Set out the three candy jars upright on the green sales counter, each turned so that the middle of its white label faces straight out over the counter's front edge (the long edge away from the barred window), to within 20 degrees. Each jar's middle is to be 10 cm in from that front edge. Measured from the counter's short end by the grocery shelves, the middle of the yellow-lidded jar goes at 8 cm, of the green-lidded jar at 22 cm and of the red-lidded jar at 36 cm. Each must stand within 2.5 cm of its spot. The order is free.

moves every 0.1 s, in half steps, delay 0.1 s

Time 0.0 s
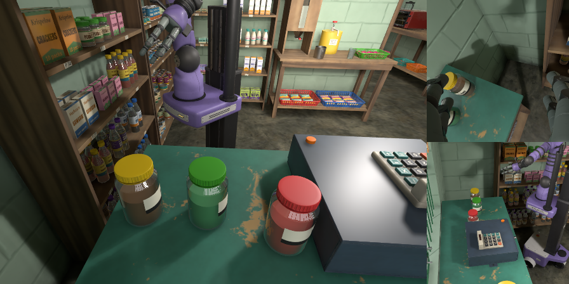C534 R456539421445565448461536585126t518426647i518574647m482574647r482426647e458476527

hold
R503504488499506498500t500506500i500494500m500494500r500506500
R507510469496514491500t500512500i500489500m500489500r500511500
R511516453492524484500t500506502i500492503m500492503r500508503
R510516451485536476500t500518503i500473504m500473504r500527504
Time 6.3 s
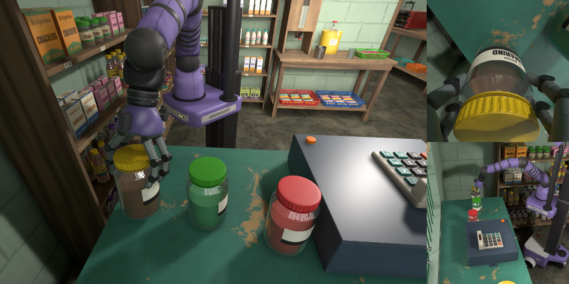C534 R459580345487594468593500463073t519454646i518543646m482543646r482454646e479502447

R501476593500454500500
R501488599500452500500
R501496599502452500500
R501498599502452500500
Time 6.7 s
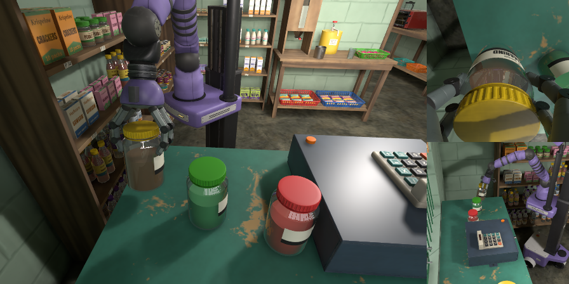C534 R460577365498594465600500496073t519454646i518543646m482543646r482454646e472487465

R502502595500454500500
R502510589500458500500
R500522568502466500500e490484535
R499534539502476500500
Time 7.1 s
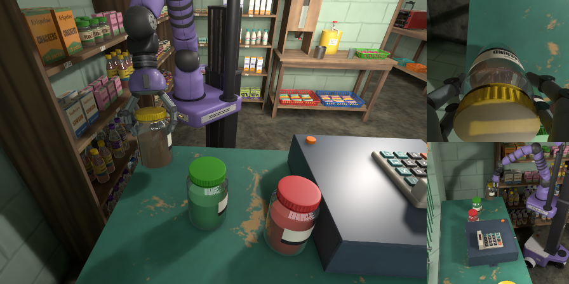C534 R461579385509594466596501529073t519454646i518543646m482543646r482454646e467480478

R500532516
R499514506500496500500
hold
hold
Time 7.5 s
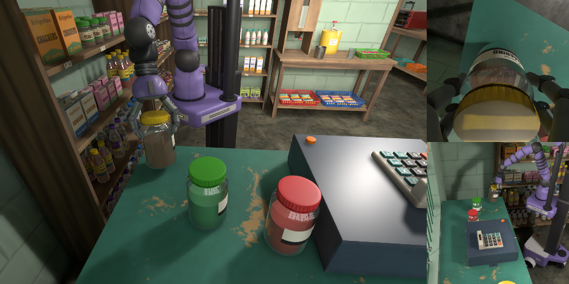C534 R461584388512594468593501537073t519454646i518543646m482543646r482454646e466481478

R500498500502500500500
R502500499514500503500
R503504495523500507500
R503510495519500507500
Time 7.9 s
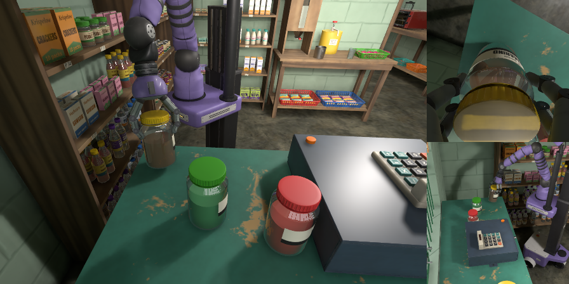C534 R461584388510596474593500537073t519454646i518543646m482543646r482454646e467482474

R500514498513500505500
R500514502
R502514500502500500500
hold
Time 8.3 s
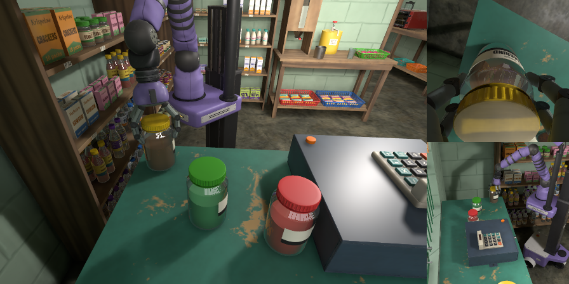C534 R461588388507598483593500537073t519454646i518543646m482543646r482454646e468484469

R500500500
hold
Ri501446479m501447480r501557479
R500502502t499527496i501457488m501458489r501545488
Rt500509500i500484499m500485499r500516499
R500500502t500499500i500500501m500501500r500500501
Rt500499500i500501500m500501500r500499500
Rt500498500i500501500m500501500r500499500
Rt500498500i500501500m500501500r500499500
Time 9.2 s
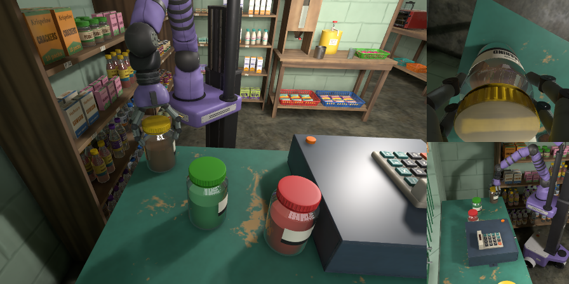C534 R461588388507598483593500537079t520452646i518546647m482546646r482452647e468484469

Rt500495500i500506500m500506500r500495500
R500498500t499490500i500513500m500513500r500489500
R500488500t499488500i500515500m500516500r500486500
R500476500m500511500r500491500
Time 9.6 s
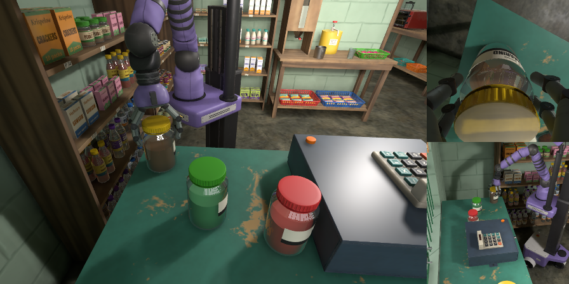C534 R461588388507598483593499537099t519442647i518557647m482557647r482442647e468484470

R500464500
R500456498m500501500
R506446493
R514438485
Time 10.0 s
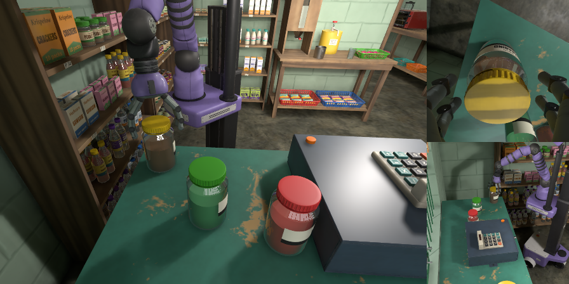C534 R461578387507598483593500537108t519438647i518562647m482562647r482438647e468483473

R528440470498502500500
R536450459496502499500
R536464459496502499500
R530478468497502497500
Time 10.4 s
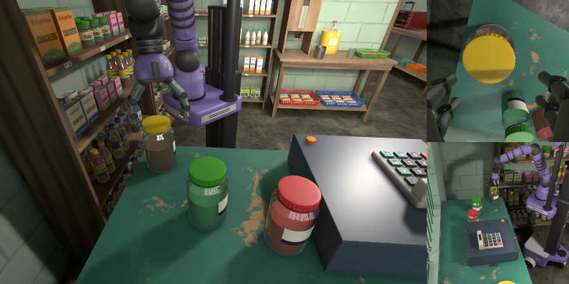C534 R468567379508598480593500536108t519438647i518562647m482562647r482438647e470483471

R516490483
R505496495498502500500
hold
R500500500
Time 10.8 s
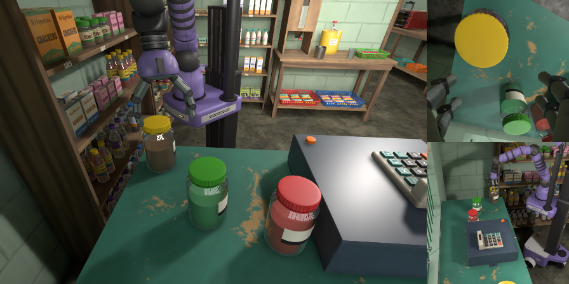C534 R471566377508597479594500535108t519438647i518562647m482562647r482438647e471484470

R500500498t500503500i500498500m500498500r500502500
R515494489498498500500t500506501i500494501m500494501r500506501
R532490477496494499500t500517502i500477502m500477502r500523502e513508487
R547486466495488497500t500501500i500498500m500497500r500503500e515512481
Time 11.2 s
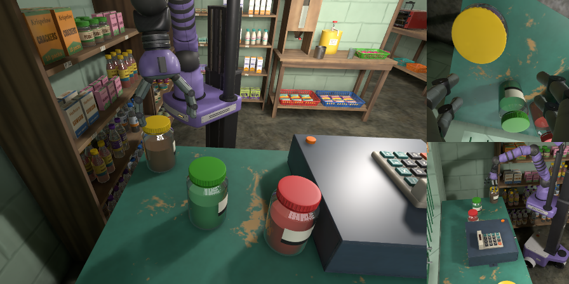C534 R473565375509597478593500536100t519442647i518558647m482558647r482442647e471484470

R555484458491482496500t500511500i500483500m500483500r500517500
R560484455487480495500t500492499i500511498m500511498r500489498
R560488455487482493500
R550492461489484493500
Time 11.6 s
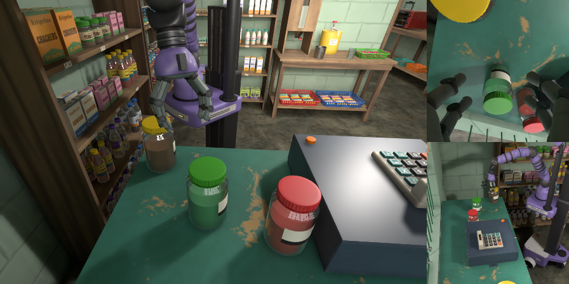C534 R487561364516595472587500549094t519444647i518554648m482554647r482447647e474488464

R537494472491488494500i500505499
R522494487495494497500
R507498496
hold
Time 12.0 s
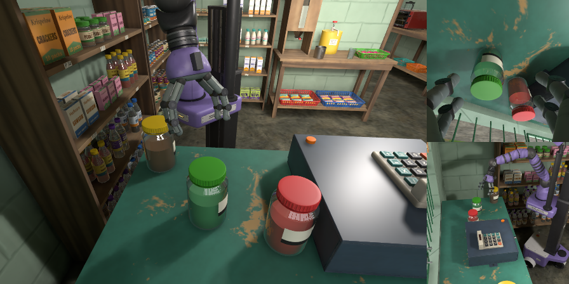C534 R492561360520593470584500554101t519441647i518559647m482559647r482441647e474489461

hold
R512498491498496500500
R530496476497492497500
R545498465493488494500
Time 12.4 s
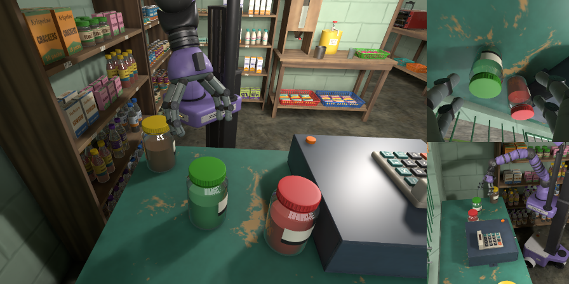C534 R495560358522593469583500557101t519441647i518559647m482559647r482441647e475491459

R550498462491484494500
R545498465491486494500
R537500472493488494500
R520500486
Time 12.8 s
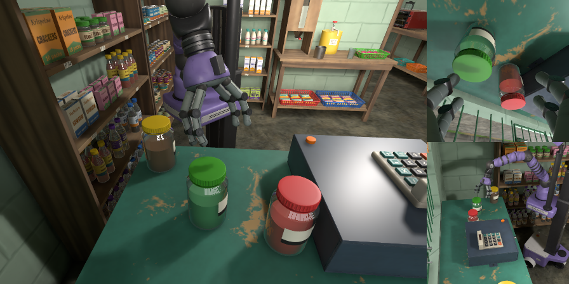C534 R505560350529590467576500565102t519441647i518559647m482559647r482441647e475496453

hold
R502500500498500500500
hold
hold
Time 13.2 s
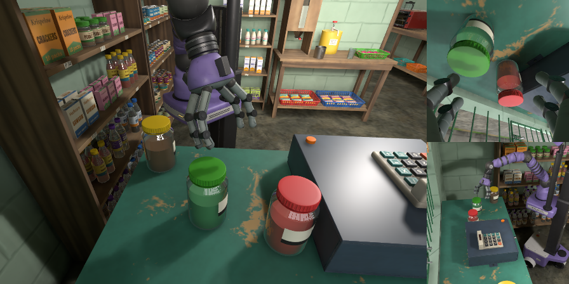C534 R506560349530589466575500566102t519441647i518559647m482559647r482441647e475496453

R515496487499496498500
R533496475495490495500
R542500469493488494500e515526473
R537500472493490494500
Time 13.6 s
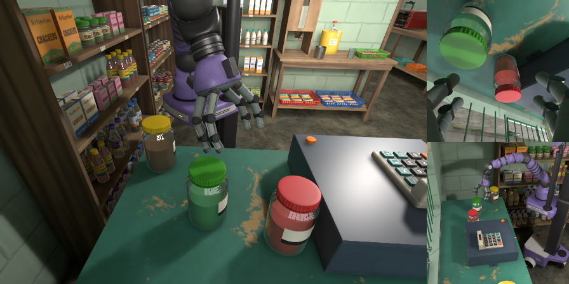C534 R512560345534587465572500570102t519441647i518559647m482559647r482441647e477500449

R525498483
R506500493499498498500
hold
R500500502
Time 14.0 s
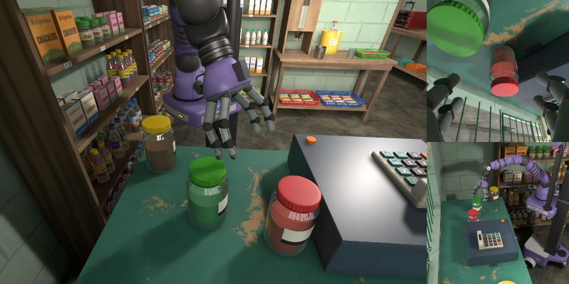C534 R515560343537586465569500572102t519441647i518559647m482559647r482441647e478502447

hold
R498498501500502500500t500498500i500502500m500502500r500498500
R491498504501510502500t500497500i500503500m500503500r500497500
R484498508503522503500r500497500
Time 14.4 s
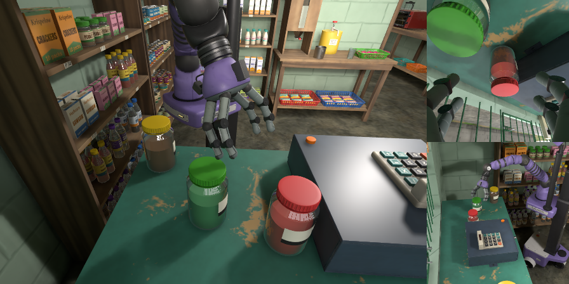C534 R514560343535586464572500570105t519440647i518560647m482560647r482440647e478501447

R478498513503534503500
R474500514505542505500
R474502514507548506500
R472506514507550504500
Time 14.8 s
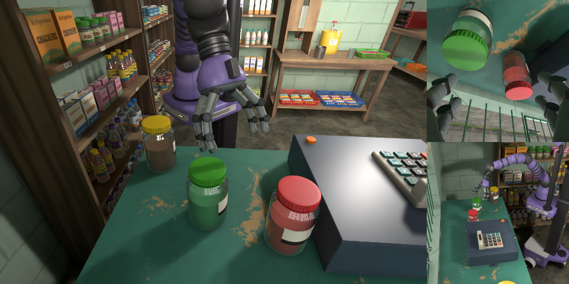C534 R509560345523588459587500549107t519438647i518561647m482561647r482438647e481497452

R472508514507550504500
R473510512508550502500
R477512511508550502500
R477514511508546502500
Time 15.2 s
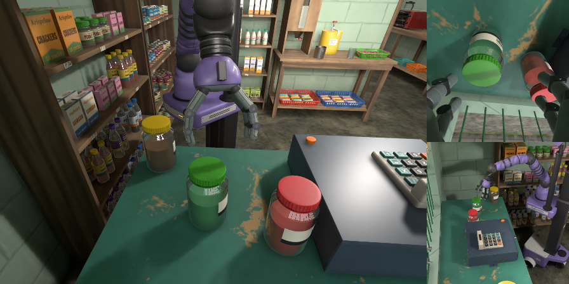C534 R502563348504591459600500508107t519438647i518561647m482562647r482438647e488495456

R479514509506538501500
R484512508506528501500
R491508504504516501500
hold
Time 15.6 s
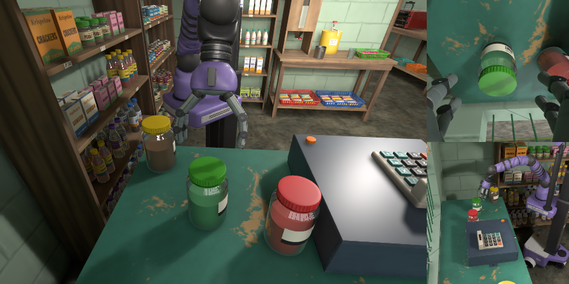C534 R498565350494593463599500486107t519438647i518561647m482562647r482438647e492497455

hold
hold
R498522491
R498548483e509520480
R496568472e509530469
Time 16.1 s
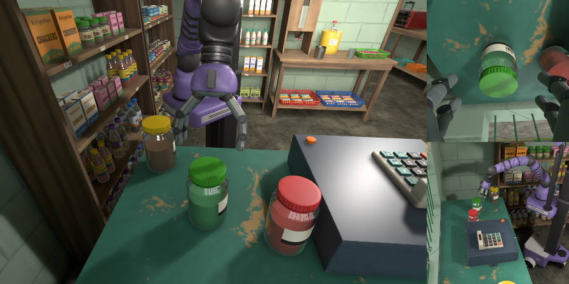C534 R498569349494593463599501486107t519438647i518561647m482562647r482438647e493499453

R497574470e506536465
R496570472e503534468
R499556479e502530474
R498542483e501524480
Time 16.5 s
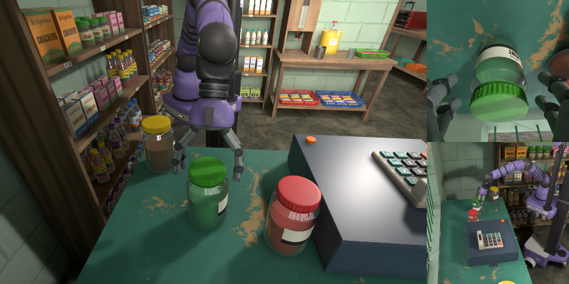C534 R497584343494593463599501486107t519438647i518561647m482562647r482438647e494507446

R497532487e500518484
R497516493e500508492
Re500504498
hold
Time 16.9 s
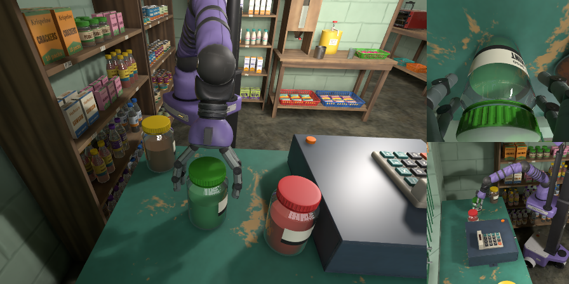C534 R497590340494593463599501486107t519438647i518561647m482562647r482438647e494509443

R502498500
hold
R500500500
Rt500506500i500495500m500494500r500506500
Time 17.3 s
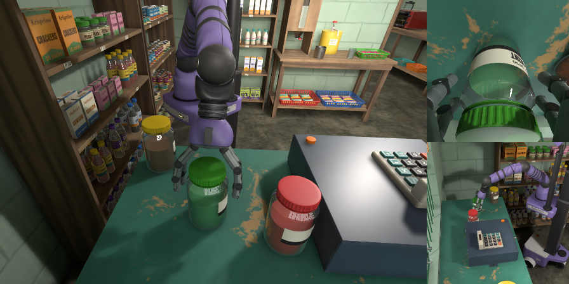C534 R497590340494593463599501486107t519438647i518561647m482562647r482438647e494509443

Rt500512500i500489500m500489500r500511500
Rt500512500i500488500m500488500r500512500
Ri500488500m500488500r500512500
Rt500504499i500488500m500488500r500512500
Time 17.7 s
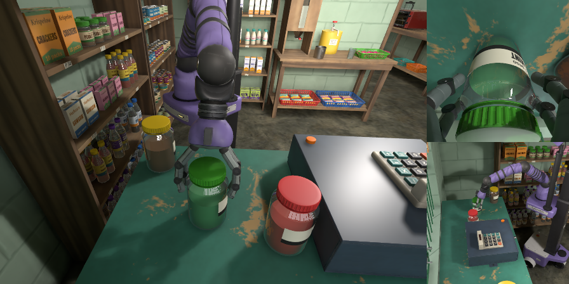C534 R497590340494593463599501486083t519451647i518550647m482549647r482451647e494509443

Rt500503499i500496500m500495500r500505500
Rt500505500i500501500m500501500r500499500
Rt500502501i500489500m500489500r500512500
Rt500517499i500465494m500466494r500535494
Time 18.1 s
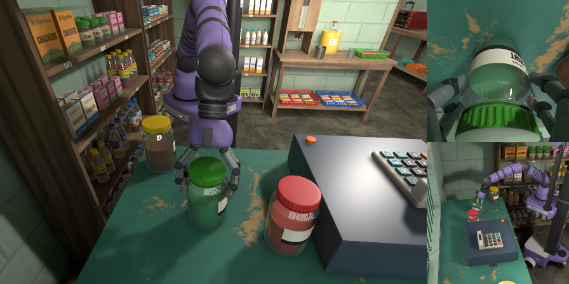C534 R497590340494593463599501486079t519453647i518548647m482547647r482452647e494509443

Rt500532494i500446483m500447483r500553484
Rt500537491i500444480m500445479r500558479
Rm500447480r500559479
R500492502
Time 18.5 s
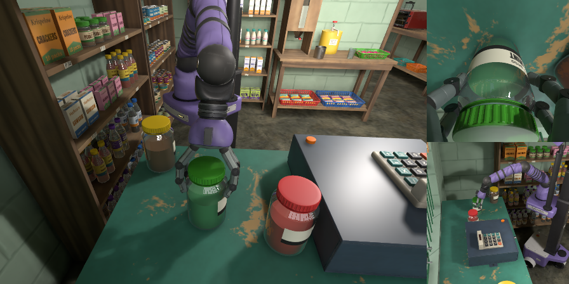C534 R497590340494593463599501486075t520454647i518545646m482543646r482453646e494509443

R500480502r500558480
R501460506498494500500
R499446512498488500500
R498446534500478500500
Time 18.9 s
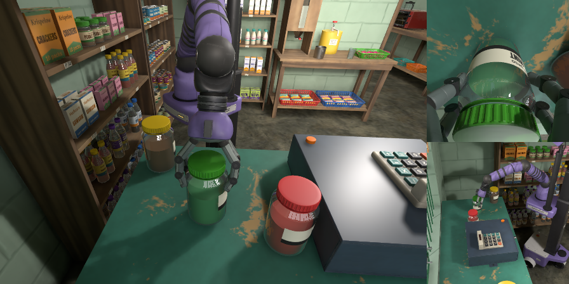C534 R497583342496593462600500490075t520454647i518545646m482543646r482453646e492506446

R497460565500466500500
R493474589500458500500
R494486597500456500500
R496496596502456500500
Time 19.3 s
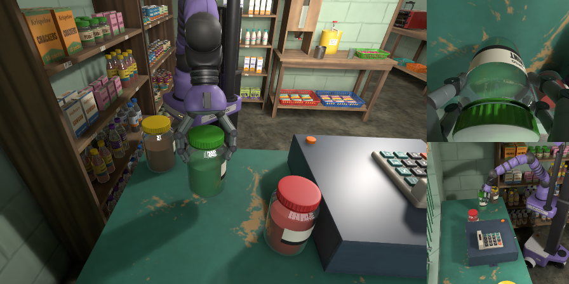C534 R496577359507592463598501520075t520454647i518545646m482543646r482453646e483491460

R495498598502456500500
R494502593500458498500e467462560
R494508587500460500500
R497522567502466500500
